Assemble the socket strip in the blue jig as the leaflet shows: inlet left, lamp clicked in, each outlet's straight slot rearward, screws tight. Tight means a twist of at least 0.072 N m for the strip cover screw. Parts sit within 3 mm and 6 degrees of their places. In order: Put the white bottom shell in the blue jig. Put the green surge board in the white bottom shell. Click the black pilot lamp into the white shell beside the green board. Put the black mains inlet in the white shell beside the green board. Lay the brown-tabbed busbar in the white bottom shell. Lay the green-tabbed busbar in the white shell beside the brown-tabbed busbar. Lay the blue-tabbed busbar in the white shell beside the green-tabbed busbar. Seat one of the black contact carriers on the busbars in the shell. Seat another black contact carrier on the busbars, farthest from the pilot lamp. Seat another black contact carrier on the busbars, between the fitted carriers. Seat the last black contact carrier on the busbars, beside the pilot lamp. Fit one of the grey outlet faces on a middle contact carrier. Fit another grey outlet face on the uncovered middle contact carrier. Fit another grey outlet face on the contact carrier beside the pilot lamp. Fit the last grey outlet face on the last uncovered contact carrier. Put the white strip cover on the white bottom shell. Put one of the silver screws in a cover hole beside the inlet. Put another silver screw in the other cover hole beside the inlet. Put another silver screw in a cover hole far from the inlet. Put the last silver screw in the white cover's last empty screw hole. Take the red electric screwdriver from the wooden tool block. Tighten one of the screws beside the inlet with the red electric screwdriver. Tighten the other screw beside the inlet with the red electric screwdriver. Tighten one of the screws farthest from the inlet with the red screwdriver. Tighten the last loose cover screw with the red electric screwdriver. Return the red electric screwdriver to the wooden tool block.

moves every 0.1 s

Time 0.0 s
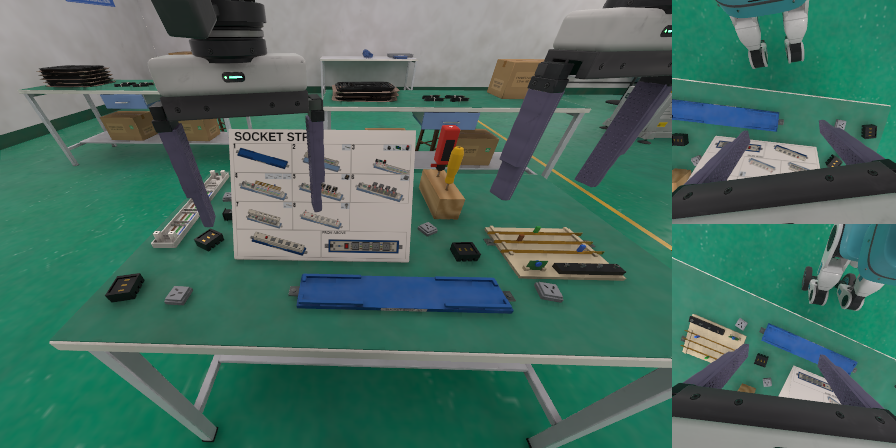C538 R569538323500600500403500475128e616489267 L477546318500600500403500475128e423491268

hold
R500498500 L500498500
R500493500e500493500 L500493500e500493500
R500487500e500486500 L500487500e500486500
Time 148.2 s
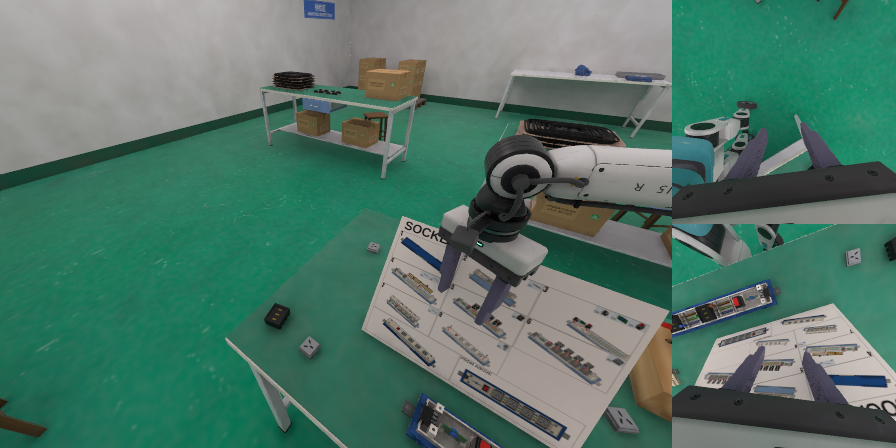C538 R559596320506600499449504586069e622524287 L402572276500600500449500586061e368527213

R511475516500501500500
R515468521500501499500
R518462524500501499500
R520462525500501499500
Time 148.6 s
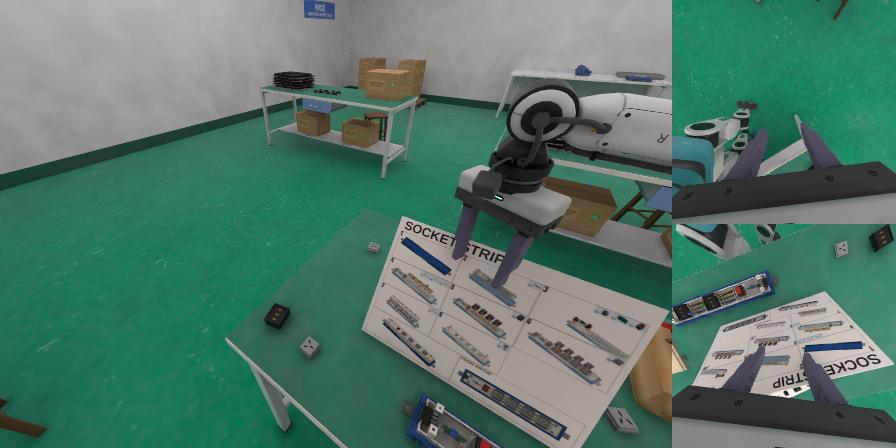C538 R566581329507600499451504587069e622522286 L402572276500600500449500586061e368527213

R524468527500502499500
R527476529500503499500e496491502
R532488532501504499500e497495502
R536500532501505498500e498500503
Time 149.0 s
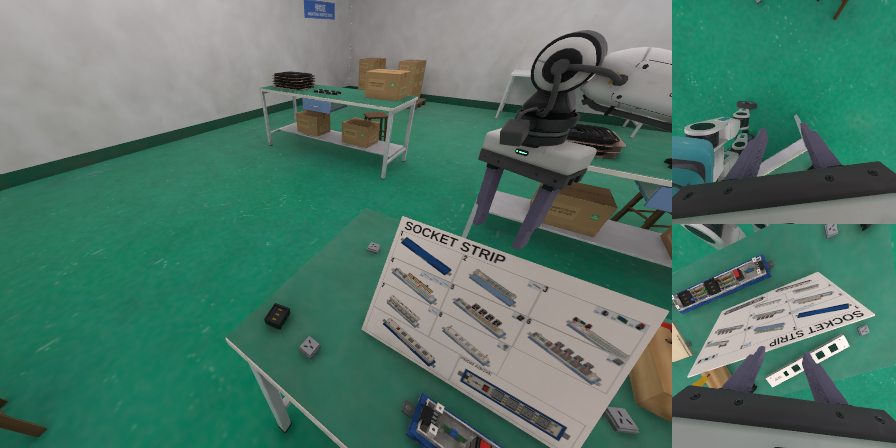C538 R579573342507600499455505589069e621519286 L402572276500600500449500586061e368527213

R538512529501506498500e500504502
R538519526501506498500
R539526522501506498500
R540530519501507498500
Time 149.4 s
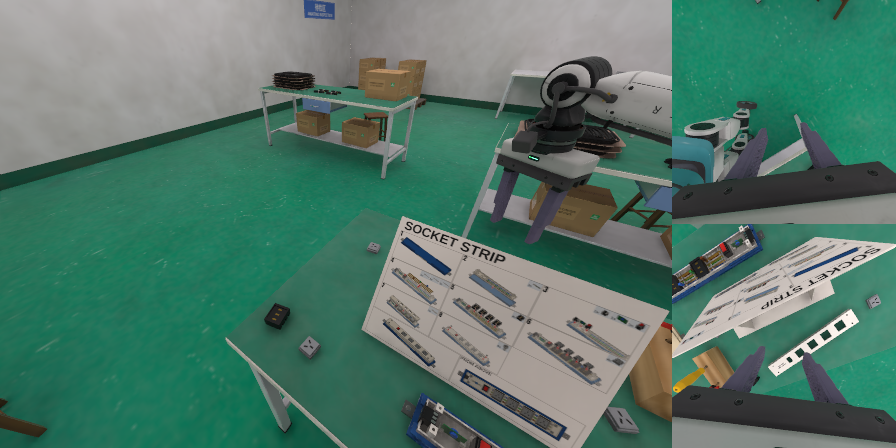C538 R595581353509600498464505593069e621522287 L402572276500600500449500586061e368527213

R541531516501507499500
R541531513502507499500
R542532510502508498500
R542531507501508498500
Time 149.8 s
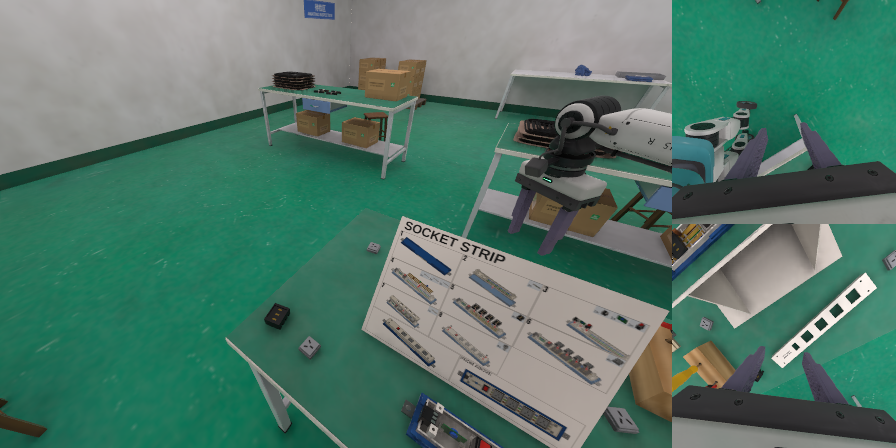C538 R613595359510599498475505597069e622527287 L402572276500600500449500586061e368527213

R542530503501508498500
R543530500502509498500
R544530497502509499500
R543529495502509499500e504507496
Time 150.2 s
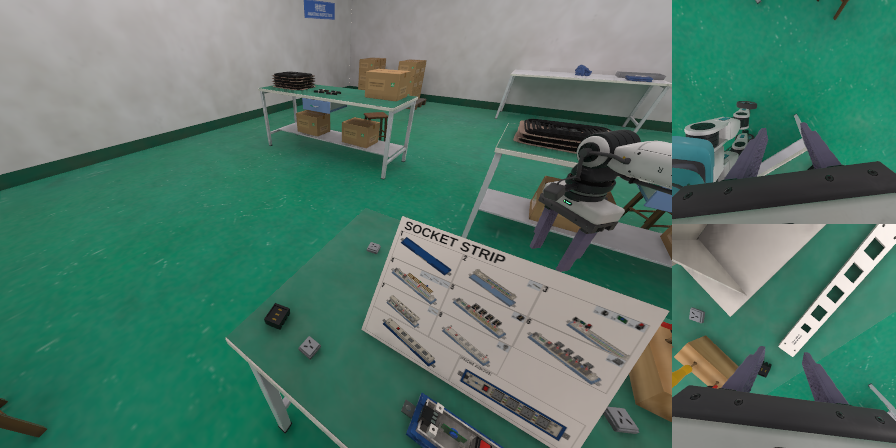C538 R632608358511599498488504599069e624532285 L402572276500600500449500586061e368527213

R543528492502509499500
R543526490502509499500
R543527487501509498500
R542526486501509498500
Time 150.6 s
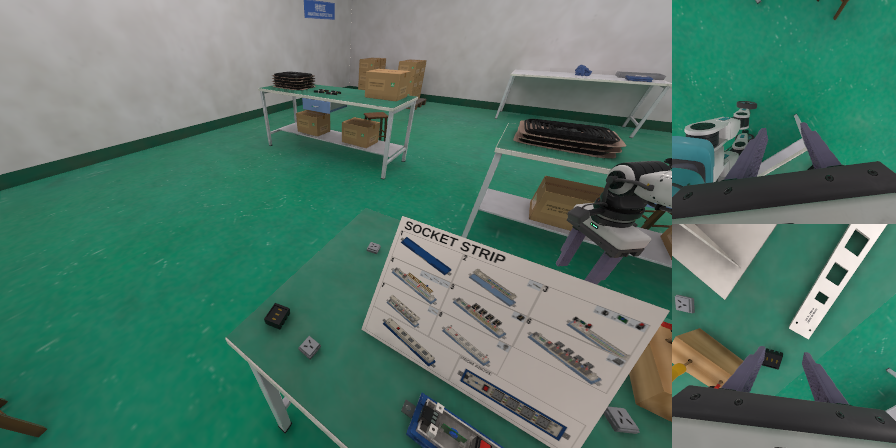C538 R651620354513599498502502600069e625535284 L402571276500600500449500586061e368527213

R539526485501509499500
R535526485501508499500
R527527489501506499500
R517527494501503499500
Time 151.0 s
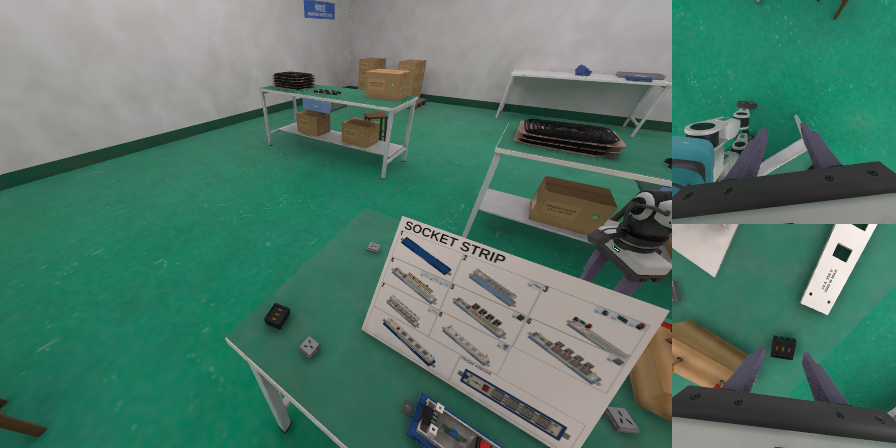C538 R665632348513599498513501599069e624541285 L402571276500600500449500586061e368527213

R508521497
R504514499
hold
R500502500
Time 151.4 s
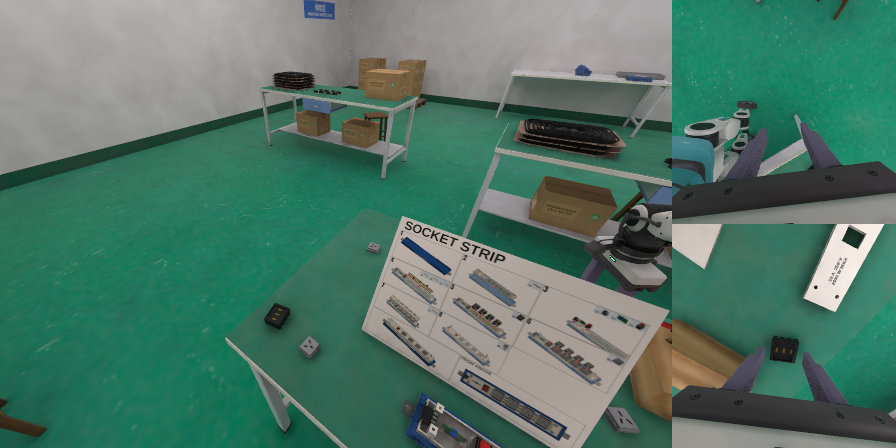C538 R666637348514599498513500599069e622545287 L402571276500600500449500586061e368527213

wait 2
R500500500
hold
R500501500
R500503500500501500500
R500506500
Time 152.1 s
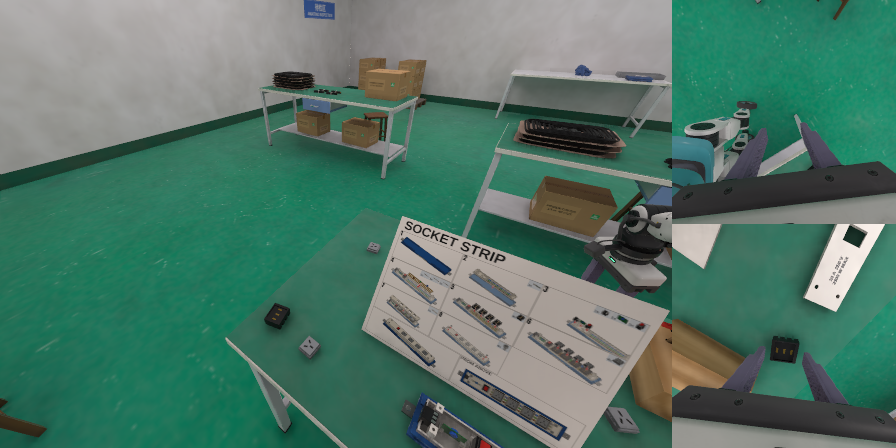C538 R666637348514599498514500599069e622545288 L402571276500600500449500586061e368527213

R501509500
R501509500
R501506501
R501504500
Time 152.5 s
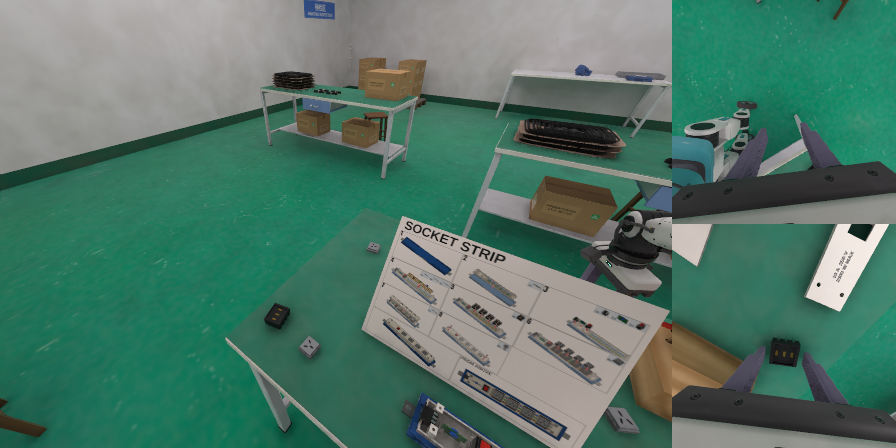C538 R667641348514599498514500599069e621548289 L402571276500600500449500586061e368527213

hold
hold
R500500500500500501460
R500500500500500501460
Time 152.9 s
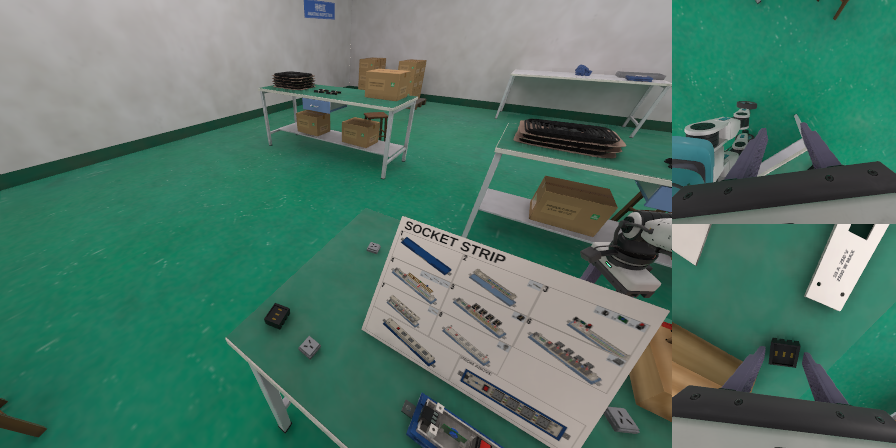C538 R667641348513599498514500599069e620548290 L402571276500600500449500586061e368527213

R500500500500500500460
hold
R500499500500500500460
R500500500500500500490
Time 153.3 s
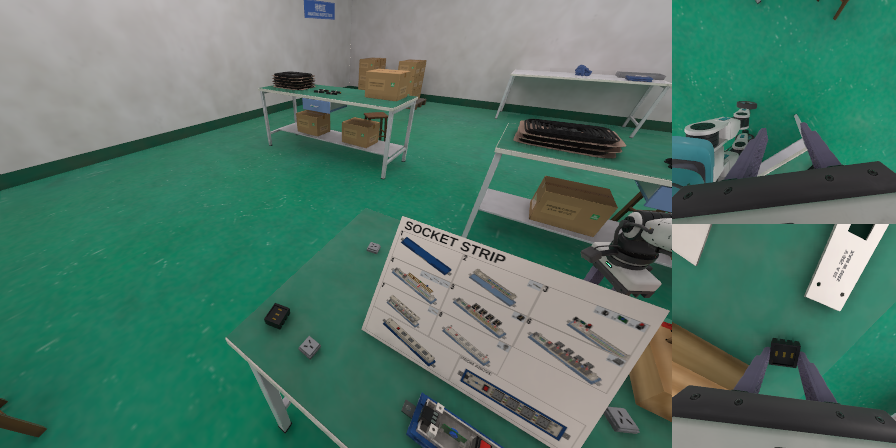C538 R667641348513599498514500599050e620548289 L402571276500600500449500586061e368527213

R500500500500500500490
R500500500500500500490
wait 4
R500497500
R500492500
R500482500
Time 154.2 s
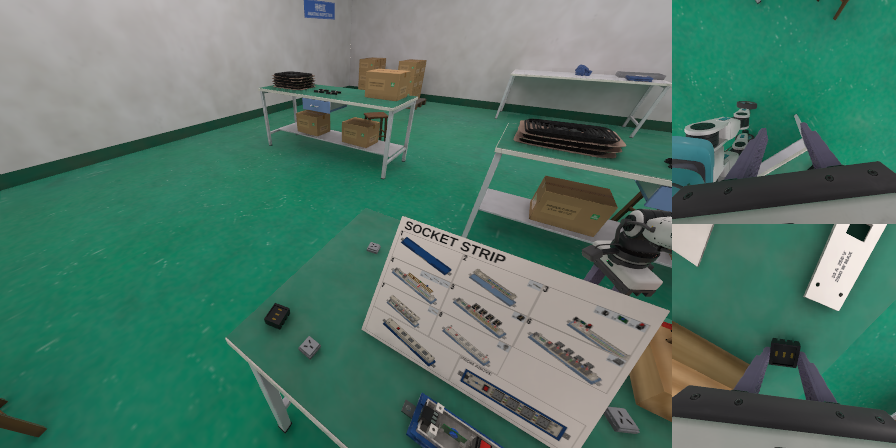C538 R667640348513599498514500599050e621547289 L402571276500600500449500586061e368527213

R500473500
R500463499
R500456499
R500453500
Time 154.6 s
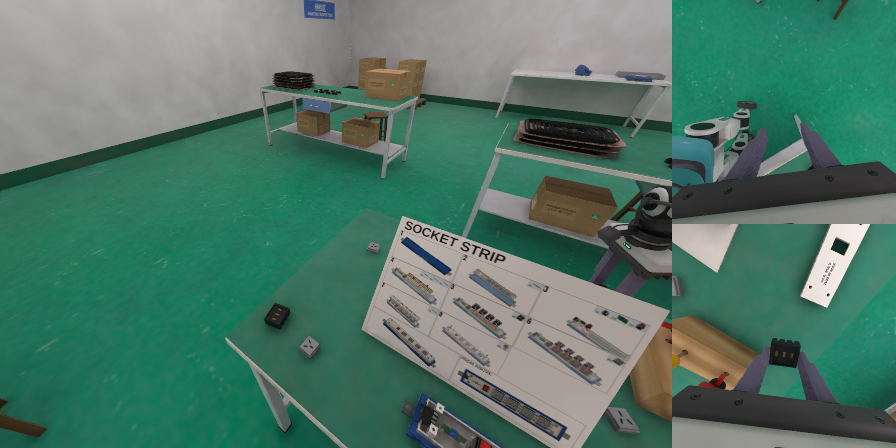C538 R667624348513599498514500599050e626539283 L402571276500600500449500586061e368527213

R500453500
R499453500e503483494
R499453500
R500453500
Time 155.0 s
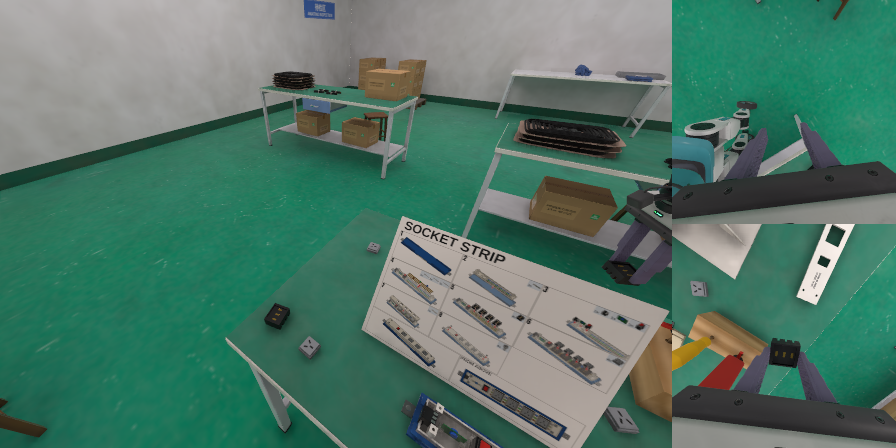C538 R667603348513599499514500599050e628532280 L402572276500600500449500586061e368527213

R500454499
R500455500
R500459500
R500469500
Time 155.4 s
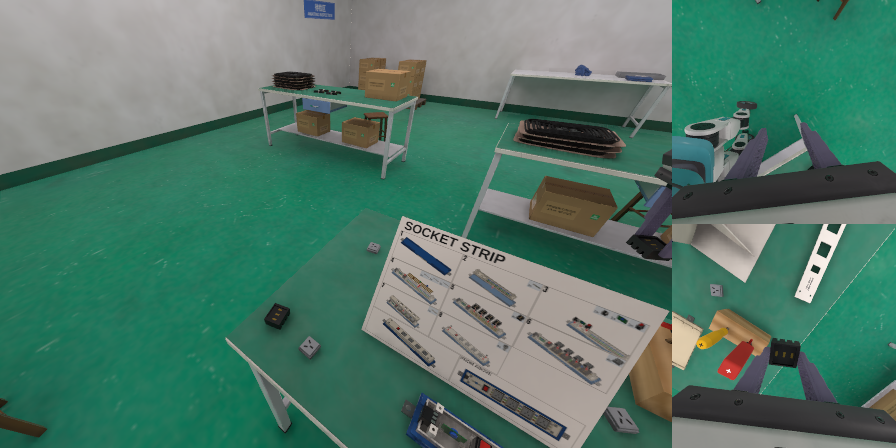C538 R667584348513599498514500599050e626527281 L402572276500600500449500586061e368527213

R500480500
R500490500
hold
hold
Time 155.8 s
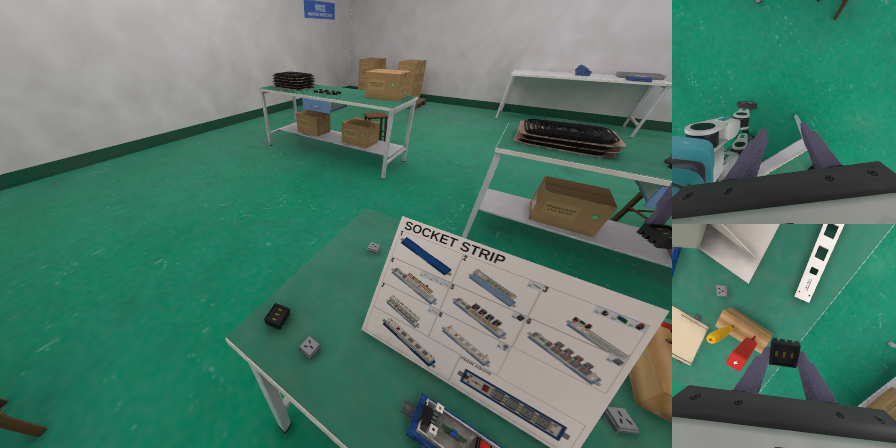C538 R667578348513599498514500599050e625525283 L402572276500600500449500586061e368527213

hold
B500500497
B500500489
B500500477
R501498499 L501498501 B500500465
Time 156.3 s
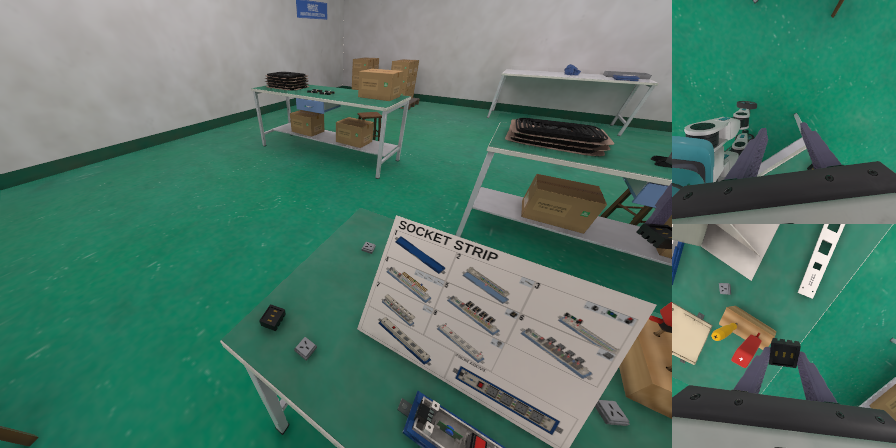C538 R667578348514599498514500599050e625525283 L402572276500600500449500586061e368527213

R502498499 B500500455
B500500446
R501501499 B500500437
B500500431
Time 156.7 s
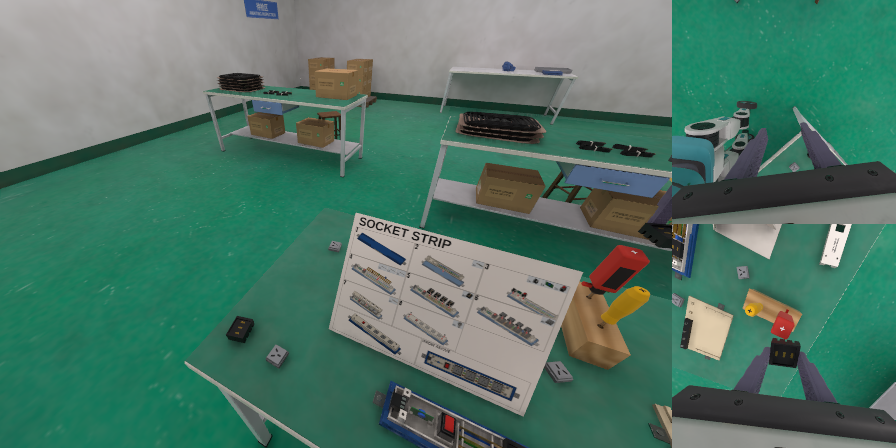C538 R667578347513599498514500599050e625524283 L402571276500600500449500586061e368527213

L501499500 B500500427
B500500424
B500500423
B500500424
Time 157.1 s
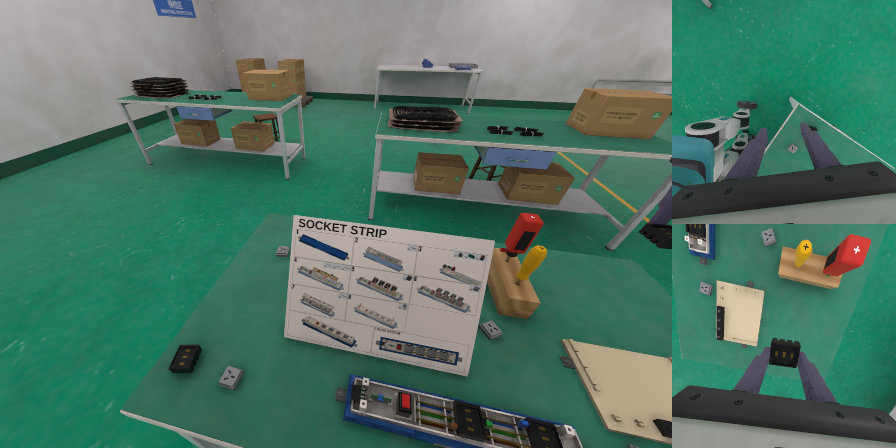C538 R667578347513599498514500599050e625525282 L403571276500600500449500586061e368527214

L500500500 B500500428
B500500433
B500500440
B500500449
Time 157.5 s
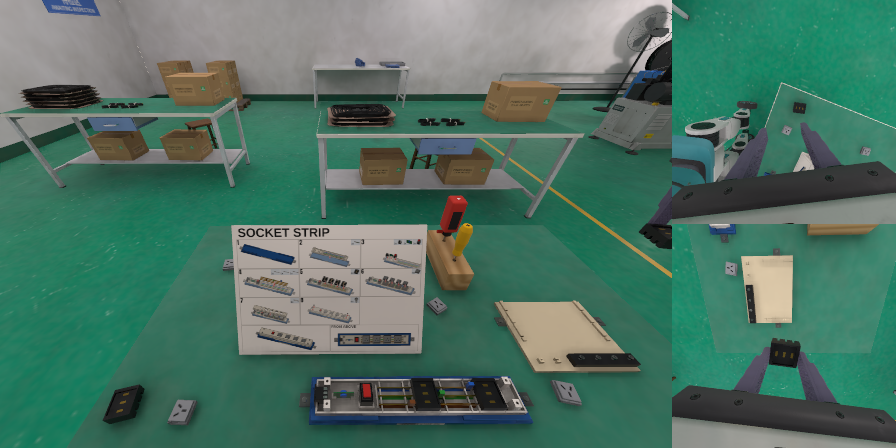C538 R667578347513599498514500599050e625525282 L403571276500600500449500586061e368527214

R499499500 B500500458
B500500469
R499500501 L499500499 B500500481
B500500492
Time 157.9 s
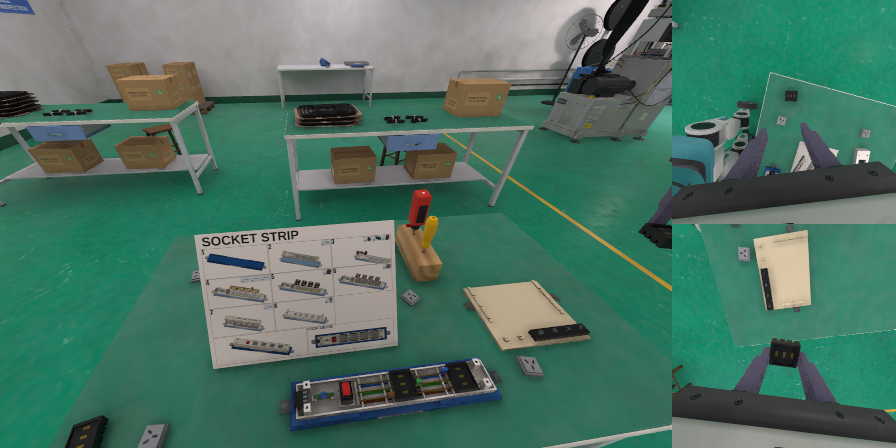C538 R667578347513599498514500599050e625525282 L402571276500600500449500586061e368527214

R498502501 L499503499
R499502501
hold
hold
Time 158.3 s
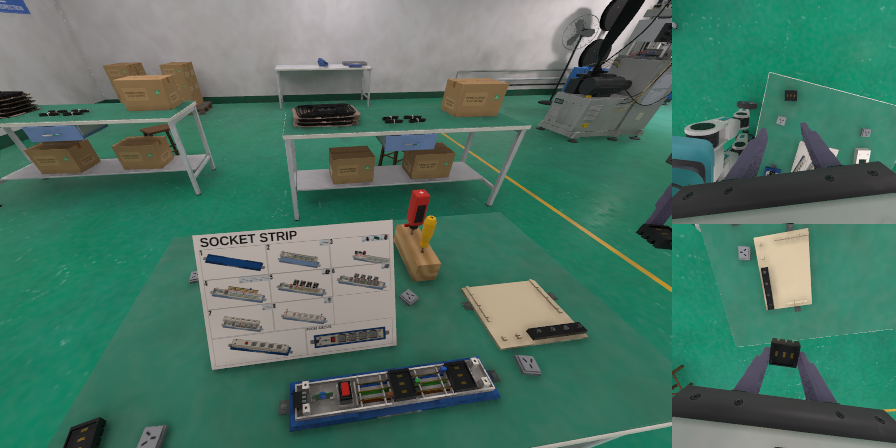C538 R667579348513599498514500599050e625525283 L402572276500600500449500586061e368527213

hold
R493500503
R484502506500499500500
R472507510
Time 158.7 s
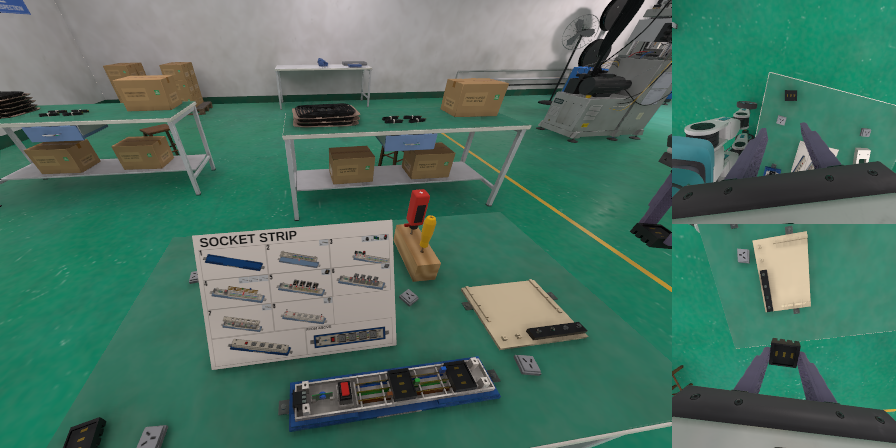C538 R664579349514599498513500599050e625525282 L402572276500600500449500586061e368527213

R462511513500498500500
R456513514500497501500
R453514513500497501500
R452515511500498501500
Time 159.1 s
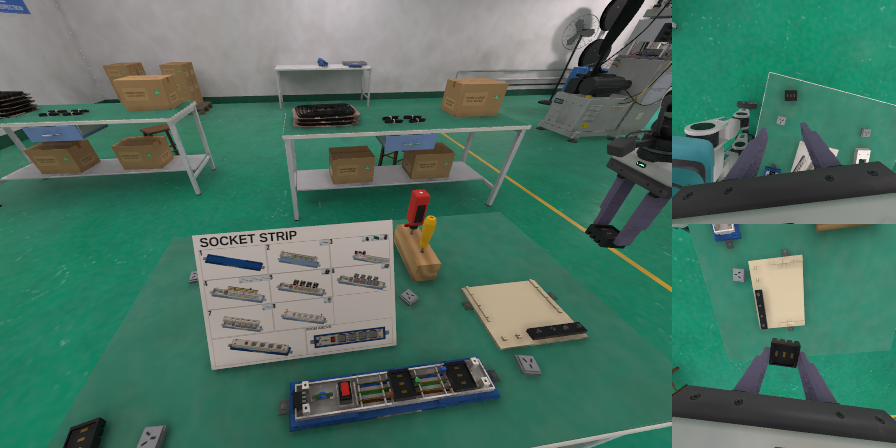C538 R645584355514599498510500600050e626527282 L402572276500600500449500586061e368527213

R451515509500498501500
R451516506500497501500
R451516503500497501500
R451516500500497501500e497499504
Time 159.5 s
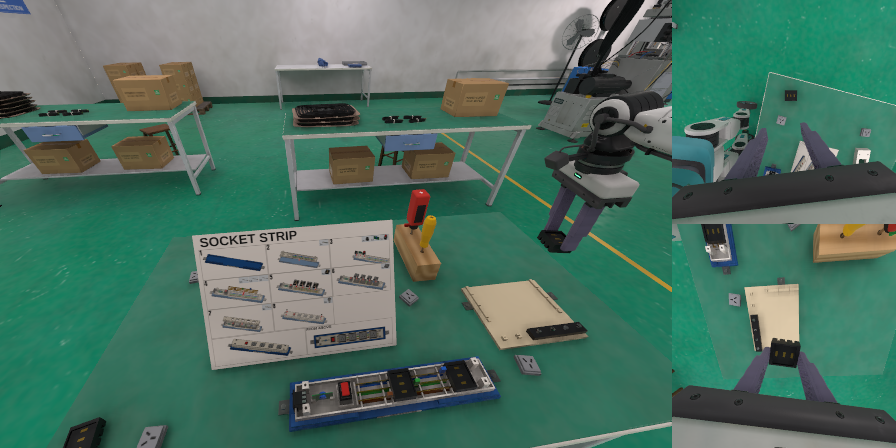C538 R624591357514599499506500600050e625528284 L402572276500600500449500586061e368527213

R451517497500497501500e497498504
R452517493500497501500
R453518489500497501500
R454517486500497501500
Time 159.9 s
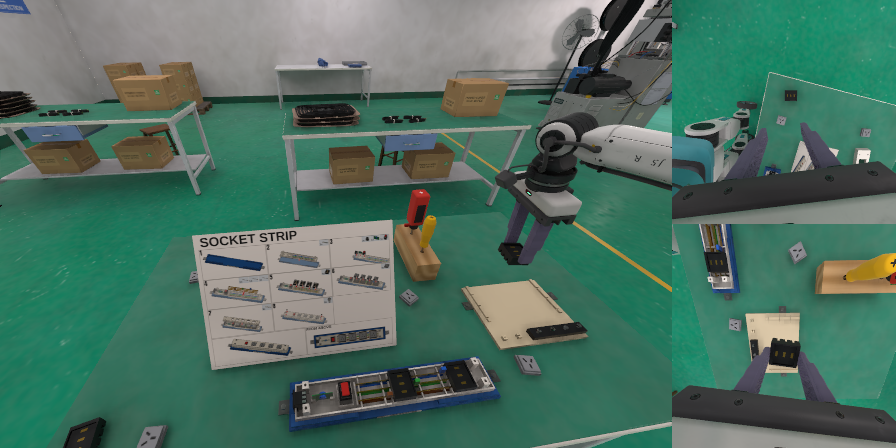C538 R603599354514599500501500600050e624528286 L402572276500600500449500586061e368527213

R455517483500497501500
R457517479500497501500
R459517475499497501500e497499504
R461517472499497500500
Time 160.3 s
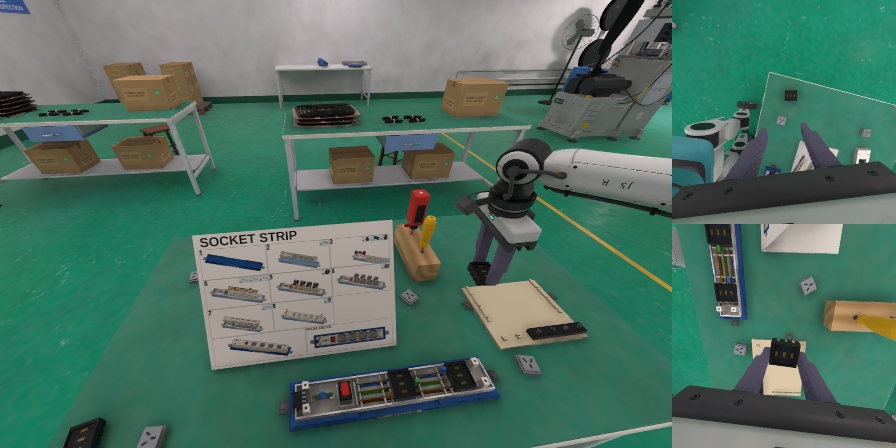C538 R584607345514599500497500600050e622529288 L402572276500600500449500586061e368527213

R462517470500497500500
R465517467500497501500
R467516464499497501500
R469515462499497501500
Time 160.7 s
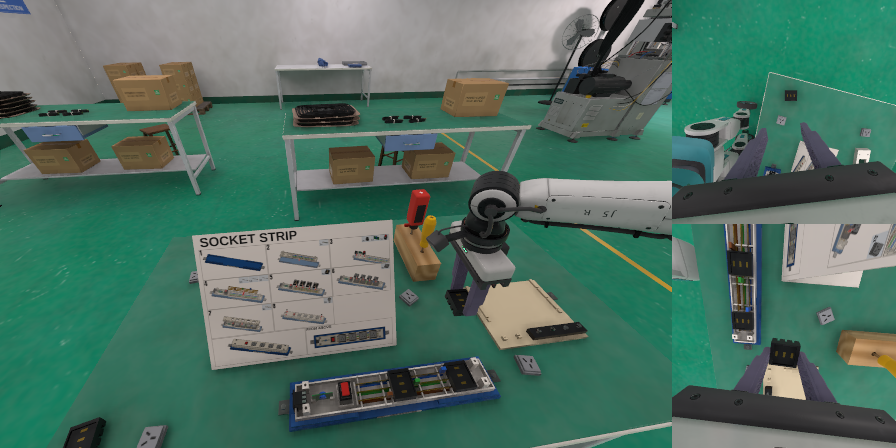C538 R568614330514599501492500600050e620530290 L402572276500600500449500586061e368527213

R470515461
R472514459500498500500e491500510
R474514459500497500500e488500513
R478516463e488503513
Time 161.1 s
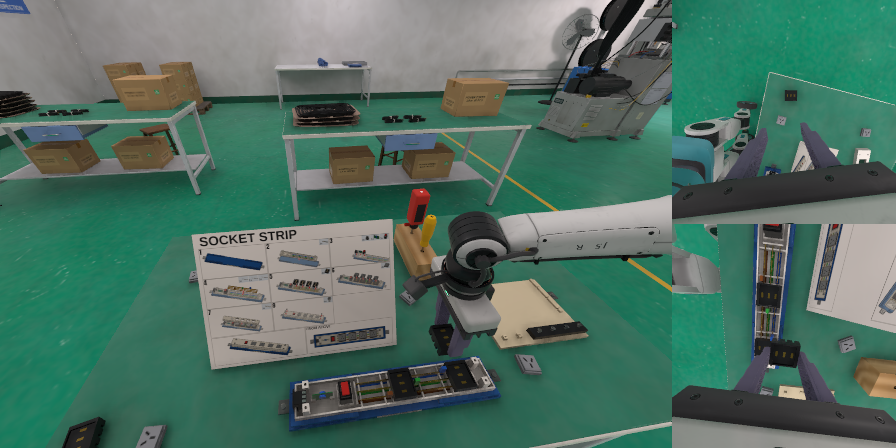C538 R556620312514599502488499599050e616530295 L402571276500600500449500586061e368527213

R483519468499498501500
R489521479
R495522490
R498519496
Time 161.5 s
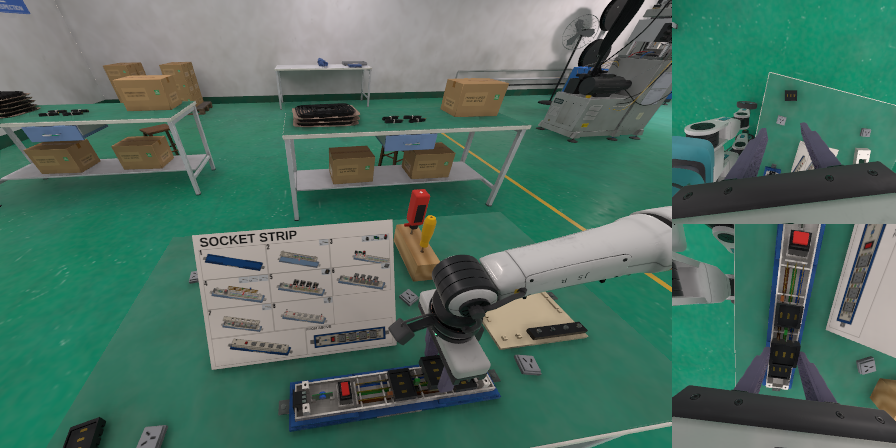C538 R551630303514599502487500599050e611534299 L402572276500600500449500586061e368527213

R500512499
R500506501
hold
hold
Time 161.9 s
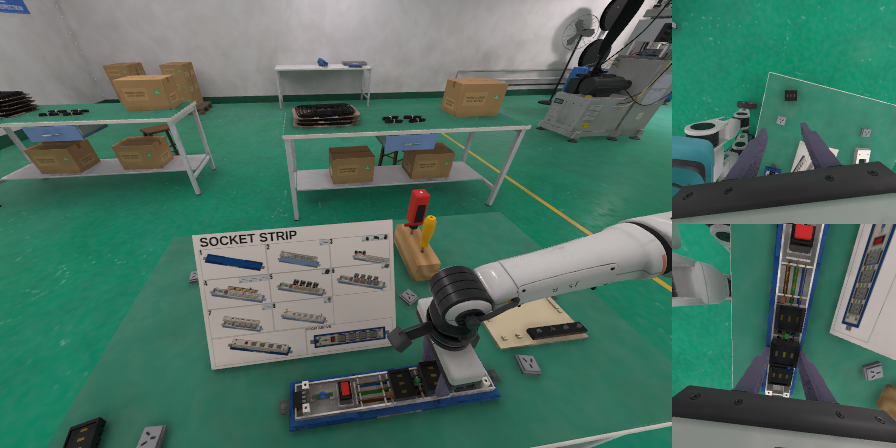C538 R551633302513599502487500599050e611536300 L402572276500600500449500586061e368527213

hold
R500501500
R500503500
R500504500
R500505500
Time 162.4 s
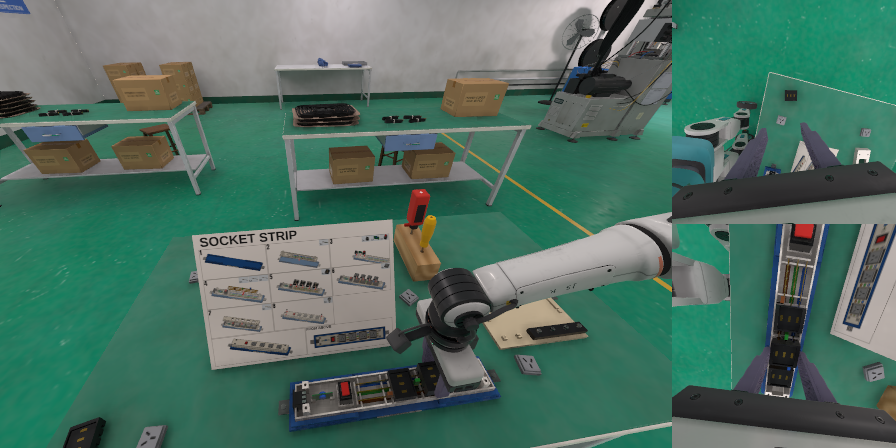C538 R551634302513599502487500599050e610537300 L402572276500600500449500586061e368527213

R500505500
R500504499
hold
hold
hold
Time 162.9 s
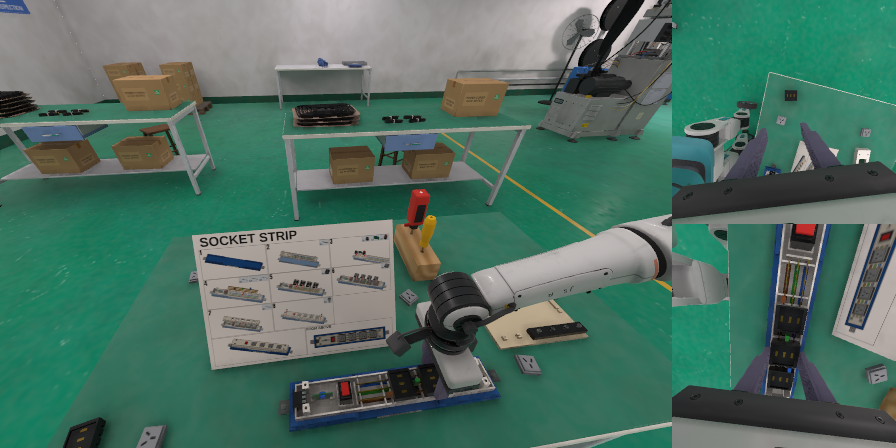C538 R551636302513599502487500599050e610537300 L402572276500600500449500586061e368527213

R500502500
R500504500
R500505500
R500504500
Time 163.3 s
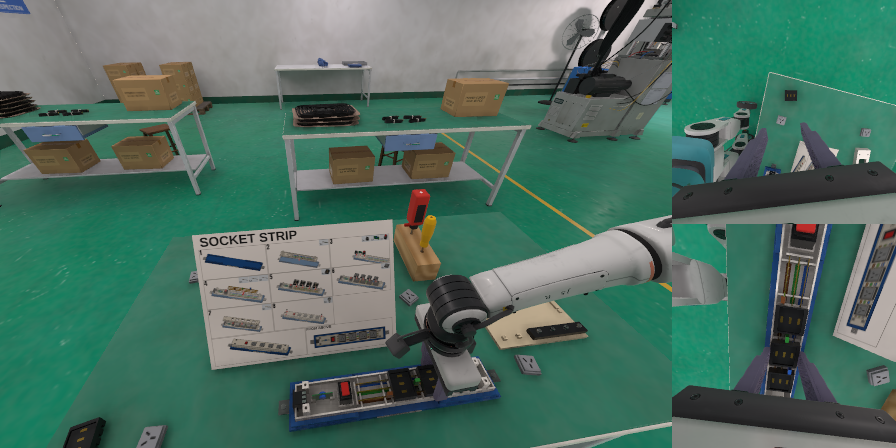C538 R551637302513599502487500599050e610538301 L402572276500600500449500586061e368527213

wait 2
R500500500
hold
R500500500500500499511
hold
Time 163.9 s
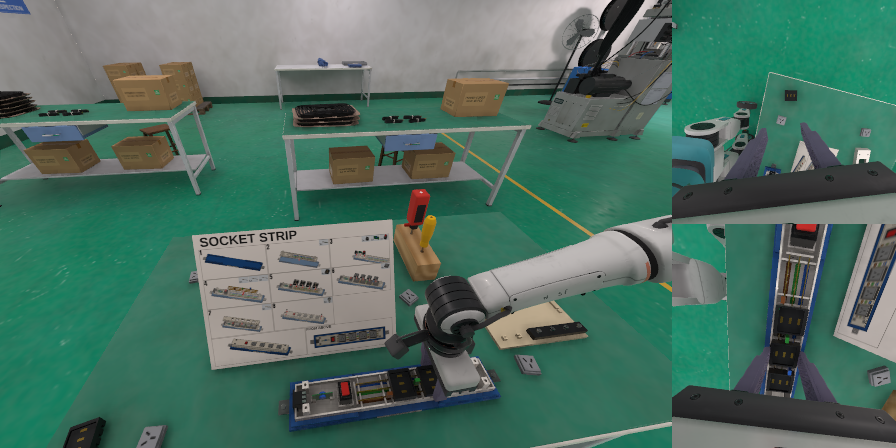C538 R551638302514599502487500599051e609538301 L402572276500600500449500586061e368527213

hold
hold
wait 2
R500496500 L500499502500495500508
R500489500 L500500504500489500500
